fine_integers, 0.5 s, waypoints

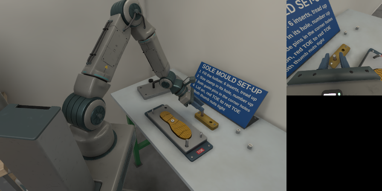R 392 -418 83, -4 -75 -66, -100 5 0, 32. Base. Camera -366 -315 711, 78 20 -59, 18 -98 -9
39151,-41751,8341,16677,-17493,7514,3241,0,0,0

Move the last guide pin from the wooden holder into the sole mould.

39165,-42944,5675,16693,-17487,7530,3241,-10,-1,-2
